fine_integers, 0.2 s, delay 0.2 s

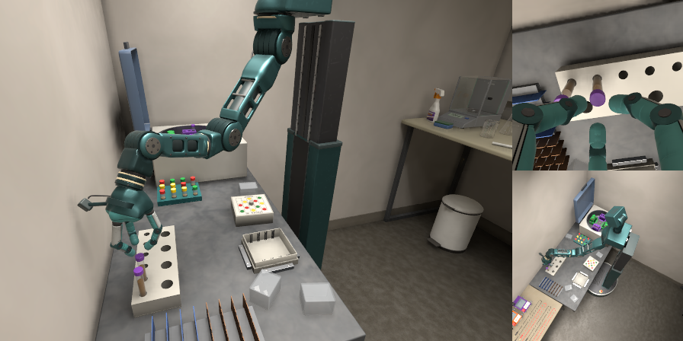R 567 297 158, 0 -1 -100, -71 -71 1, 28, tips 0 -22 152, 20 11 153, -19 11 152. Base. Camera 526 893 610, -37 -83 -42, -92 40 3
56668,29695,15775,28951,-11970,-24,2783,0,-2180,15243,1954,1128,15265,-1929,1114,15249,0,0,0

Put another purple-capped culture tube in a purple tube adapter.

56680,29612,15407,29024,-12000,29,2823,0,-2178,15247,1976,1110,15261,-1951,1096,15245,1,1,2
